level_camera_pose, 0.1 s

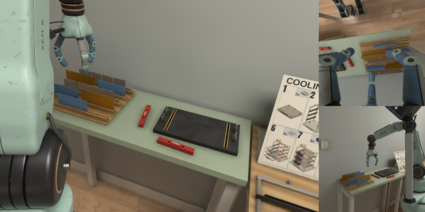R -224 323 674, 0 100 0, -53 0 85, 80, tips 0 -54 147, 39 22 147, -39 22 147. Base. Camera 528, 5 57 82, 100 -8 0
R444581419500600500447500585080t500500500i500500500m500500500 B500500500

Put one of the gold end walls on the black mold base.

R446584422500600501461499592060t500509500i489494500m511494500
